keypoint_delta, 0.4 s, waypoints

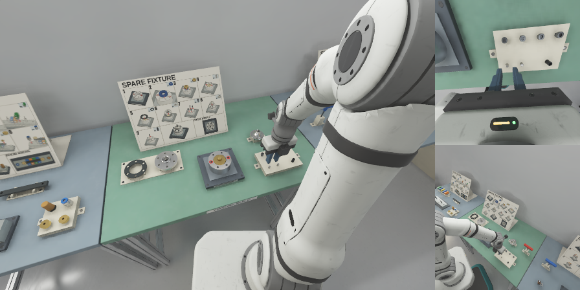R 212 564 411, 0 100 -1, 96 0 29, 22. Camera 1489, 0 76 65, 100 0 0

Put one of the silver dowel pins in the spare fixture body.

R499542498501499500501499500
